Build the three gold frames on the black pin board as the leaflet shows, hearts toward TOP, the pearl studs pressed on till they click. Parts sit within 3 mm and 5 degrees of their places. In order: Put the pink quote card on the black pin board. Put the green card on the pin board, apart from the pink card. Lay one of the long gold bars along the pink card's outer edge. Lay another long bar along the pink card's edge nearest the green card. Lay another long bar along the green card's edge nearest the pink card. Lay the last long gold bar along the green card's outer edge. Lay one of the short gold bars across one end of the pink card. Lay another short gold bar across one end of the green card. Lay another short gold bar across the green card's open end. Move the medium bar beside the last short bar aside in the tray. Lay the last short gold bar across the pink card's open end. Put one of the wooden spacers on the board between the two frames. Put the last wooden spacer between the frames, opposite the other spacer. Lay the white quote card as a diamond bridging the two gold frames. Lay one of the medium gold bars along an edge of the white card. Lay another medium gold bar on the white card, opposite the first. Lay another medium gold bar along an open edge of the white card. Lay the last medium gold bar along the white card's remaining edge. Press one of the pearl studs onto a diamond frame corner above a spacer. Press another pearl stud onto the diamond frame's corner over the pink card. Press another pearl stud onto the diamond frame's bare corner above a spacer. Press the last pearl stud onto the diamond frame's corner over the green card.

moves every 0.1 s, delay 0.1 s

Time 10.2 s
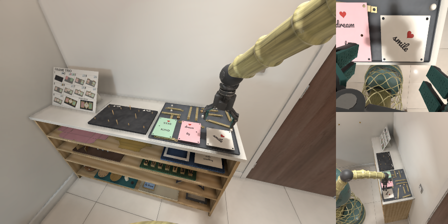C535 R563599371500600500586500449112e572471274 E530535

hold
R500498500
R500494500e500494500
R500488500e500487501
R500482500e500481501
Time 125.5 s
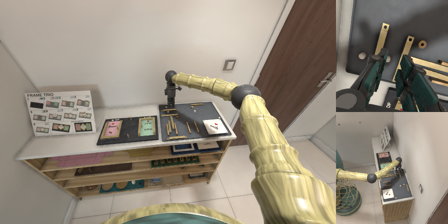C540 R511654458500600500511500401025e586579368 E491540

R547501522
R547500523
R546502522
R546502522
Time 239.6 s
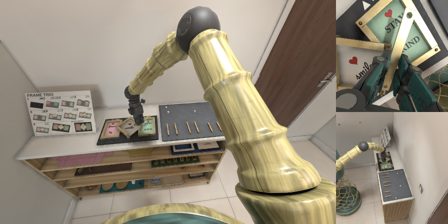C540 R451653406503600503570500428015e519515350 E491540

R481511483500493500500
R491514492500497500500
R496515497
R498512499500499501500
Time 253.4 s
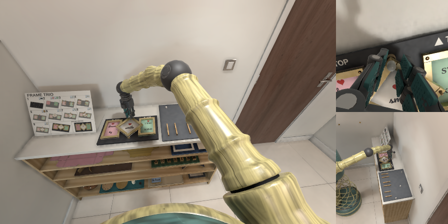C540 R430662434501600500592499460025e508551360 E491540

R499490499
R500482500e505491500
R502475501
R509476506500499501500
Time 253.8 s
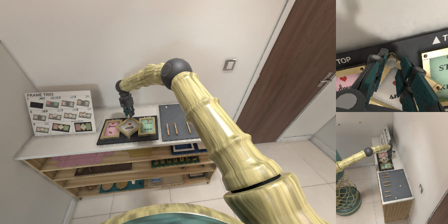C540 R430658434501600500592499461025e509549360 E491540

R518484511500498500500
R529493517500497500500
R539500523500496500500
R545504527500495500500e531507511
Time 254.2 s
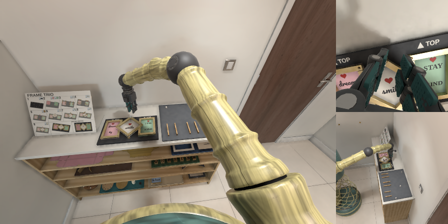C540 R438651438501600500593499463025e515544361 E491540

R547505528500495500500
R547505528500495500500
R548505529500495500500
R547505528500495501500
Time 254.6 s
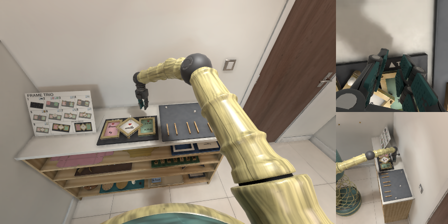C540 R458653450501600500595499470025e528547365 E491540

R547505528500495500500e527515507
R547504528501495500500
R547505528501495500500
R544505527500495500500
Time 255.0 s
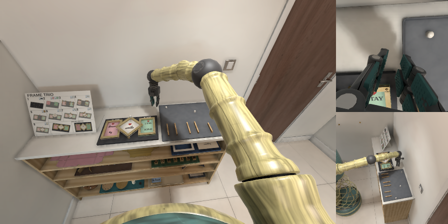C540 R479655462500600500598500478025e539553369 E491540

R540507524500495500500
R532511519501496500500
R520516511
R508519504
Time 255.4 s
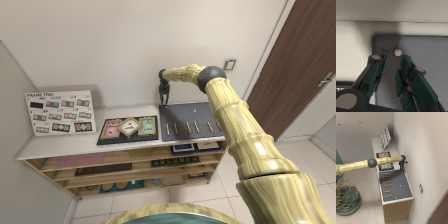C540 R496658472499600500599500484025e546561370 E491540

R501517502
R499512500
hold
R500501499
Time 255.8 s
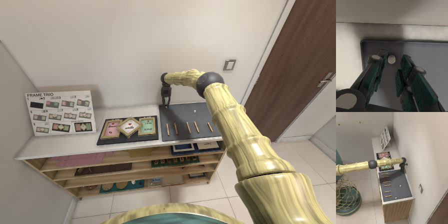C540 R499666474500600500599500485025e545566371 E491540

hold
hold
R499504500
R499508499500499500500e501510502
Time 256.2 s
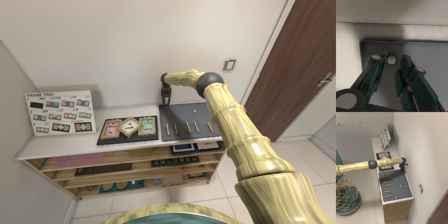C540 R499666474500600500599500485025e545566371 E491540

R499512499e500512502
R500514499
R500512500
R501509499
